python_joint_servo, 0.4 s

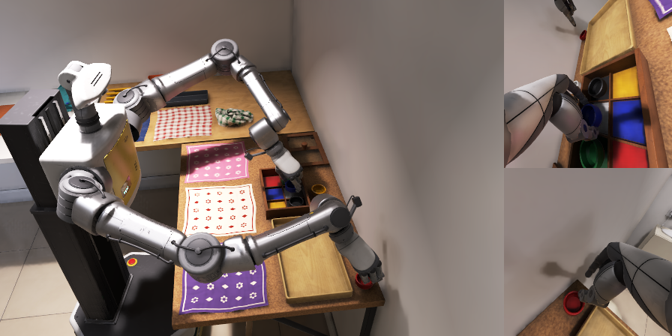R joints 74 40 -46 53 -144 78 -92, 877 -274 871, 29 18 -94, 53 -85 0, 17, tips 15 27 134, 17 73 135, 7 47 81, -11 43 71. L joints 99 56 -103 98 -110 38 -152, 664 125 827, 20 22 -96, -71 70 1, 29, tips 13 -18 134, 17 -78 135, 7 -48 68, -11 -46 60. Torso joints 573. Base. Camera 641 -988 1805, -8 78 -63, 100 8 -4
right.servo_j([1.289, 0.695, -0.804, 0.925, -2.512, 1.368, -1.614])
right.gripper.move(0.017)
right.move_thumb(0.015, 0.027, 0.134)
right.move_index(0.017, 0.073, 0.135)
right.move_middle(0.007, 0.047, 0.081)
right.move_ring(-0.011, 0.043, 0.071)
left.servo_j([1.719, 0.970, -1.793, 1.715, -1.919, 0.658, -2.647])
left.gripper.move(0.029)
left.move_thumb(0.013, -0.018, 0.134)
left.move_index(0.017, -0.078, 0.135)
left.move_middle(0.007, -0.048, 0.068)
left.move_ring(-0.011, -0.046, 0.060)
torso.move(0.573)
base.move(0.000, 0.000, 0.000)

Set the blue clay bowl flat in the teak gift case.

right.servo_j([1.289, 0.694, -0.804, 0.924, -2.512, 1.368, -1.614])
right.move_index(0.016, 0.074, 0.135)
right.move_ring(-0.011, 0.043, 0.072)
left.servo_j([1.749, 0.996, -1.798, 1.799, -1.944, 0.665, -2.603])
left.gripper.move(0.013)
left.move_thumb(0.014, -0.027, 0.133)
left.move_index(0.017, -0.069, 0.133)
left.move_ring(-0.011, -0.046, 0.061)
